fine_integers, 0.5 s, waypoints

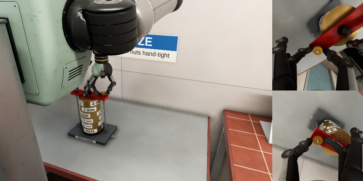R 371 -28 260, 0 2 -100, -57 82 2, 26, tips 0 -23 145, 23 86 142, 0 21 146, -23 86 141. L 370 127 260, 0 1 -100, -69 -72 -1, 27, tips 0 23 145, 23 -80 145, 0 -21 146, -23 -82 143. Base. Camera -329 -433 650, 85 29 -43, 33 -94 1
37061,-2838,26027,9453,-29957,-251,2637,0,-2277,14452,2303,8570,14168,0,2130,14642,-2303,8646,14126,37041,12749,25959,-29070,11738,44,2710,0,2337,14479,2303,-7990,14467,0,-2142,14635,-2303,-8160,14336,0,0,0

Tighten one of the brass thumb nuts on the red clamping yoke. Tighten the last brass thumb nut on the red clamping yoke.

36942,-2841,26072,20640,-23727,-263,2752,0,-2301,14444,2303,10085,13011,0,2158,14667,-2303,10015,13119,36968,12748,25929,-31342,-714,12,2851,0,2372,14472,2303,-10147,13032,0,-2185,14633,-2303,-10048,13062,11,-8,-1
